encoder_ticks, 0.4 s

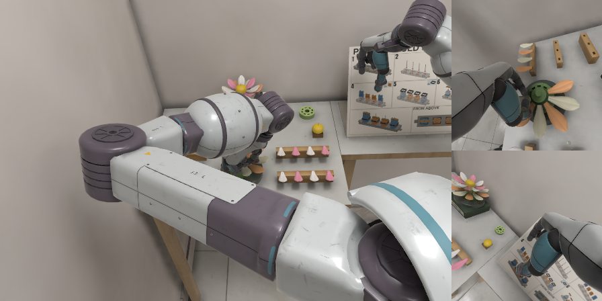R joints 62 37 -35 119 35 -101 45, 681 -164 249, 0 0 -100, 100 0 0, 46, tips 22 12 153, 22 103 155, 8 54 93. L joints 104 48 -111 113 -114 95 -12, 620 260 73, 15 -15 -98, 10 -98 16, 0, tips 24 -43 133, 27 -72 135, 9 -55 79. Torso joints 525. Base. Camera -100 410 928, 68 -10 -72, -25 -96 -11
2748,2464,1650,3404,2450,894,2559,46,22,12,153,22,103,155,8,54,93,3237,2591,784,3331,750,3129,1908,0,24,-43,133,27,-72,135,9,-55,79,525,0,0,2048

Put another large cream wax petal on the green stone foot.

2748,2464,1650,3403,2450,895,2559,46,22,13,153,22,104,155,8,54,93,3231,2585,782,3326,747,3131,1914,0,25,-49,130,28,-67,133,9,-55,79,525,0,0,2048
